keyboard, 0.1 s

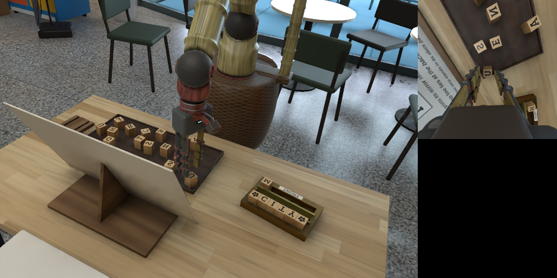R -7 589 691, 0 100 0, 75 0 66, 37. Base. Camera 668, 4 59 81, 100 -7 0

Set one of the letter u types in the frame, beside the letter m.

> d1 f2 s1
